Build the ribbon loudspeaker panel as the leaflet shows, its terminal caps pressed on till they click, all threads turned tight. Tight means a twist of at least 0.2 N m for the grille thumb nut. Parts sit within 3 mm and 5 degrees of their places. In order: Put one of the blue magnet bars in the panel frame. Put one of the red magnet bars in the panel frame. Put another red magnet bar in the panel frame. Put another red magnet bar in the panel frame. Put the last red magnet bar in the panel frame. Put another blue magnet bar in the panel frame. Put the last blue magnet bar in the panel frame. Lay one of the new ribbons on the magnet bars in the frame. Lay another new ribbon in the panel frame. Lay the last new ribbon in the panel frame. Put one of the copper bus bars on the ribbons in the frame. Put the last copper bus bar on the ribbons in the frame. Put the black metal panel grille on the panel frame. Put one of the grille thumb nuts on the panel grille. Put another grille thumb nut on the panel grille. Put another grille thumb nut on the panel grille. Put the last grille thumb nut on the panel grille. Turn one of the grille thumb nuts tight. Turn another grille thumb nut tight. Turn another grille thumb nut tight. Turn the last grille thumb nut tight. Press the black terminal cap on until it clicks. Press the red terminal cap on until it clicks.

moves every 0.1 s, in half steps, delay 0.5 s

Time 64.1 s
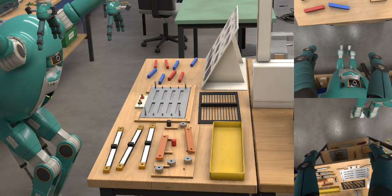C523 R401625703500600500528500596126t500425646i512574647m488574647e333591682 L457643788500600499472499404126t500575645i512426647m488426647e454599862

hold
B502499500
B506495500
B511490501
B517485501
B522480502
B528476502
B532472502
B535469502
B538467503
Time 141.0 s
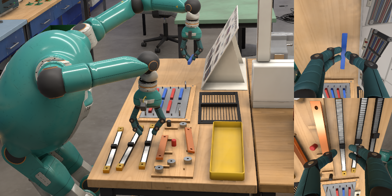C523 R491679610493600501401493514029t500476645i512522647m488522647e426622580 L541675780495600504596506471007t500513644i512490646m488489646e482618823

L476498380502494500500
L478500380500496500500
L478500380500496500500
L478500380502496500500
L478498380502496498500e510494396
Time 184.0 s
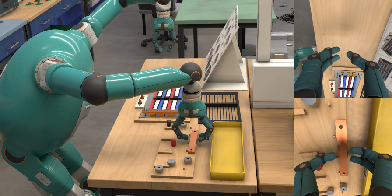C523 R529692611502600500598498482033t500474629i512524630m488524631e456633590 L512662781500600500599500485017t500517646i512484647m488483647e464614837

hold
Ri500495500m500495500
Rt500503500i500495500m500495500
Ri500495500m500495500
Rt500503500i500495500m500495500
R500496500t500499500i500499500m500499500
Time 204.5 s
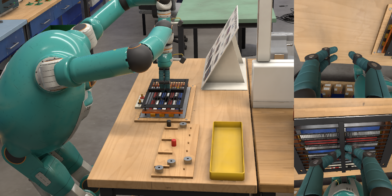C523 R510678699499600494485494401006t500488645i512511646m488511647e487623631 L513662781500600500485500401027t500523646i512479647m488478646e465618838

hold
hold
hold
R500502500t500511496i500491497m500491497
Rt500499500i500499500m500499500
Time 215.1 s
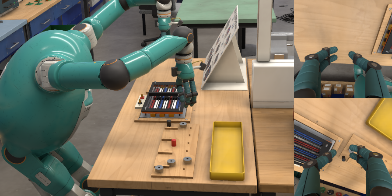C523 R526672647501600499543499410032t500475645i512524646m488524646e468626600 L513662781500600500485500401027t500523646i512479647m488478646e465618838

R494502379498464498500
R494502379500464500500
R495506385500464500500
R496512399498468498500
R497522435498480498500
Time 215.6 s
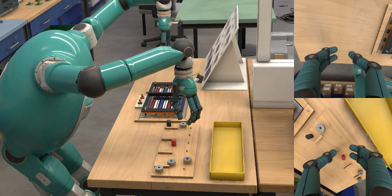C523 R523673613501600500571499430032t500475645i512524646m488524646e453627589 L513662781500600500485500401027t500523646i512479647m488478646e465618838

R499528474
R501520496
hold
R500502502
hold
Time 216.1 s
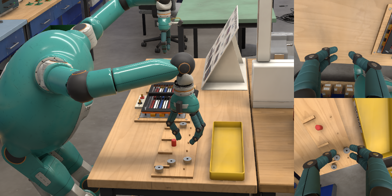C523 R521675582501600500590499456032t500475645i512524646m488524646e446628585 L513662781500600500485500401027t500523646i512479647m488478646e465618838

hold
hold
R500514498
R499528496
R499536496
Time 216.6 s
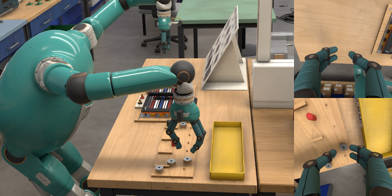C523 R521678578502600499591498459032t500475645i512524646m488524646e446629585 L513662781500600500485500401027t500523646i512479647m488478646e465618838

R502536498e496502499
R500532498
R500524500
R500516500
hold
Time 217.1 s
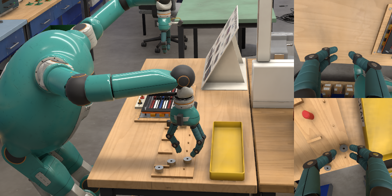C523 R521682578502600499591498459032t500475645i512524646m488524646e445630584 L513662781500600500485500401027t500523646i512479647m488478646e465618838

hold
Rt500505500i500496500m500496500
R500502500500498500500
Ri500496500m500496500
Rt500505500i500496500m500496500
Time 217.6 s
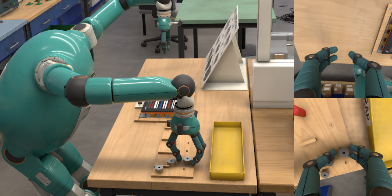C523 R521689578502600499591498459032t500475645i512524646m488524646e445631584 L513662781500600500485500401027t500523646i512479647m488478646e465617838

Rt500505500i500496500m500496500
Rt500506499i500496500m500496500
R502500498t500507499i500495500m500496500
R502494500i500495500m500495500
R502474500t500503499i500498499m500498499
R501456506t500509496i500493497m500493497
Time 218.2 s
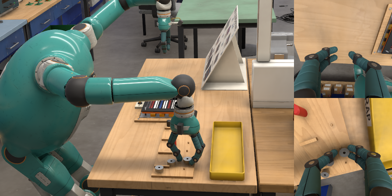C523 R521689578501600499592499460024t500478646i512519646m488519646e445631584 L513662781500600500485500401027t500523646i512479647m488478646e465617838

R500442531t500516493i500488495m500489495
R502440561t500518492i500487495m500487495
R504458591i500487495m500487495
R506482611
R506492619
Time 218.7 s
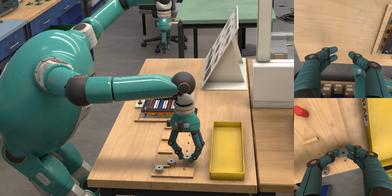C523 R521685578501600499591498460017t500482646i512516647m488516647e445630584 L513662781500600500485500401027t500523646i512479647m488478646e465617838

R504492622e535494520
R504494622e540492525
R506492621
R506492621
R506492619
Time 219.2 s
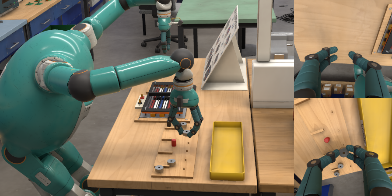C523 R522675599502600499591498460014t500484645i512515646m488515646e447628586 L513662781500600500485500401027t500523646i512479647m488478646e465617838

R506494619500500502500
R506492621
R506492621e557492562
R508492621e555486569
R508492619
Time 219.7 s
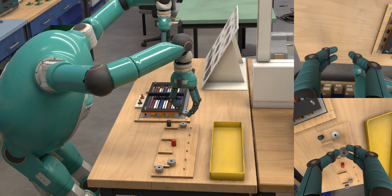C523 R524673632502600499591498459014t500484645i512515646m488515646e459627593 L513662781500600500485500401027t500523646i512479647m488478646e465618838

R506494619
R506494621
R508492621
R506492621
R506492621
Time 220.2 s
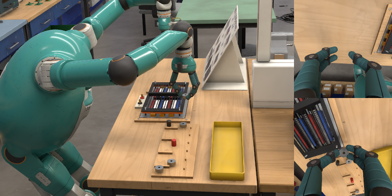C523 R527670665501600499591498459014t500484645i512515646m488515646e475625609 L513662781500600500485500401027t500523646i512479647m488478646e465617838

R506492621
R508492619
R507494613
R506496601
R503508567
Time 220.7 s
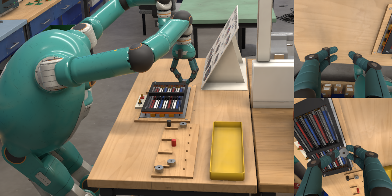C523 R529669698501600499591499459014t500484645i512515646m488515646e488624633 L513662781500600500485500401027t500523646i512479647m488478646e465617838

R502520532
R502518510
hold
Rt500516493i500486494
hold
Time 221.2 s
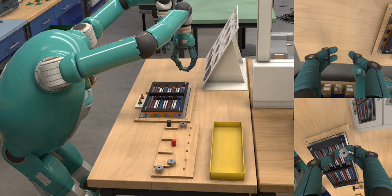C523 R531667728501600499591499460014t500484645i512515646m488515646e491623664 L513662781500600500485500401027t500523646i512479647m488478646e465617838

hold
R500500498
hold
hold
hold
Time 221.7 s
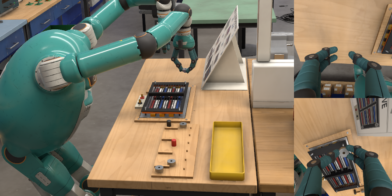C523 R531670730501600499591499460014t500484645i512515646m488515646e491624668 L513662781500600500485500401027t500523646i512479647m488478646e465617838

R498514500499500496500
R498530498497500495500
R498536498
R500536500
R500528500
R500520500
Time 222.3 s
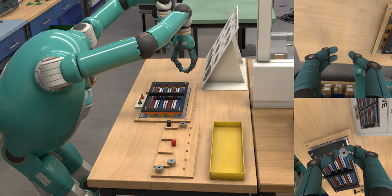C523 R531670730501600499591499459014t500484645i512515646m488515646e491624668 L513662781500600500485500401027t500523646i512479647m488478646e465617838

R500512500
R500510500
R500512500
R500514500
hold
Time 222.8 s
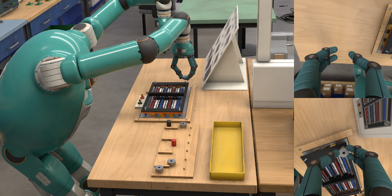C523 R530679730504600498591496460014t500484645i512515646m488515646e492628666 L513662781500600500485500401027t500523646i512479647m488478646e465617838

hold
R500504498t500512495i500490496m500490496
Rt500504499i500496499m500496499
Rt500499500i500501500m500501500
R500500498t500498500i500502500m500502500
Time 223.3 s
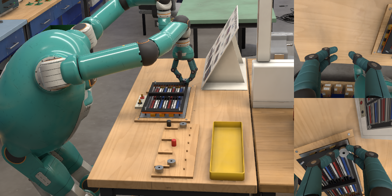C523 R531682730504600498591496460014t500484645i512515646m488515646e492630666 L513662781500600500485500401027t500523646i512479647m488478646e465617838

R498482492t500497500i500503500m500503500
R496464478t500496500i500504500m500504500
R489466437e501474433
R485482397i500503500m500503500
R484494373t500499500
R482496371t500499500
R480498373500502502500m500501500
R482498373t500499500
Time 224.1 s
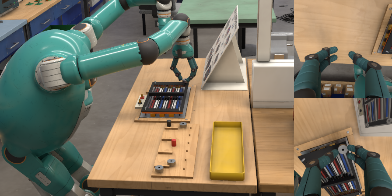C523 R530678728504600498591496460022t500480645i512519646m488519646e492628664 L513662781500600500485500401027t500523646i512479647m488478646e465617838

R482500371i500501500
R482500371
R482500373e438496406
R483498375500500502500
R483498375
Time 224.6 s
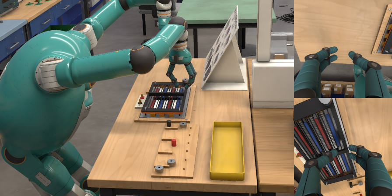C523 R525675697504600499591495459027t500477645i512522646m488522646e488626632 L513662781500600500485500401027t500523646i512479647m488478646e465618838

R482500373
R484498373498500502500
R485498375
R484498373e423488454
R482498373
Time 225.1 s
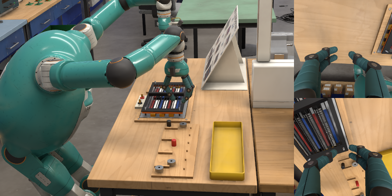C523 R520675662504600499591496459029t500477645i512523646m488522646e472626604 L513662781500600500485500401027t500523646i512479647m488478646e465618838

R483498375500500500500
R482500373500500502500
R484498373
R485498375
R484502381
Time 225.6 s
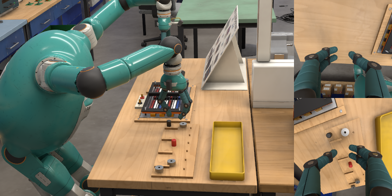C523 R515675627503600499591497459029t500477645i512523646m488522646e451626588 L513662781500600500485500401027t500523646i512479647m488478646e465618838

R486506393
R492520432
R496530472
R499522494
hold
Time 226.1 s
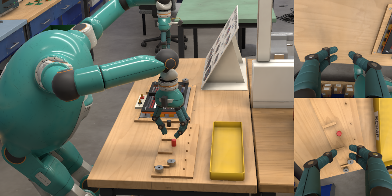C523 R510674593502600500591498459029t500477645i512523646m488522646e435625582 L513662781500600500485500401027t500523646i512479647m488478646e465617838

hold
R500500500
hold
hold
R503512495t500498500i500501500m500502500
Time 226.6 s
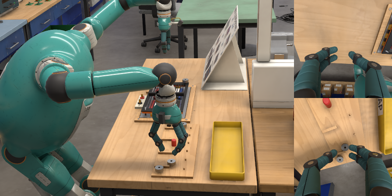C523 R508679577501600499591498459029t500477645i512523646m488522646e432626581 L513662781500600500485500401027t500523646i512479647m488478646e465617838

R507526493
R505536493
R503536495
R502530498
R500522500
R500512500
R500504500
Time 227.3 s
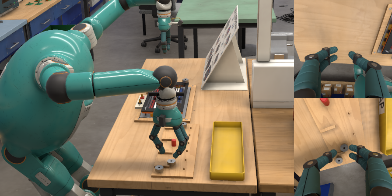C523 R508682576501600499591498459031t500475645i512523646m488523646e432626581 L513662781500600500485500401027t500523646i512479647m488478646e465617838

hold
hold
Rt500504500i500496500m500496500
hold
Rt500504500i500496500m500496500
